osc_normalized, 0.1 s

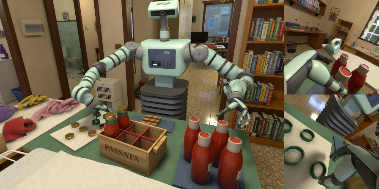R 512 -210 64, 1 0 -100, -83 56 -1, 55, tips 12 5 104, 18 73 105, 4 73 105. L 549 408 199, 72 -54 -43, -60 -80 0, 75, tips 13 5 105, 17 -80 107, 3 -84 105. Base. Camera 1214 334 534, -86 -37 -36, -38 92 -3

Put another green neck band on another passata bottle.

[0.000, 0.000, 0.000, 0.000, 0.000, 0.000, -0.36, 0.000, 0.000, 0.000, 0.000, 0.000, 0.000, 0.000, 0.000, 0.000, 0.001, -0.002, -0.007, 0.000, 0.000, 0.000, -0.85, 0.000, 0.000, 0.000, 0.000, 0.000, 0.000, 0.000, 0.000, 0.000, 0.000, 0.000, 0.000]
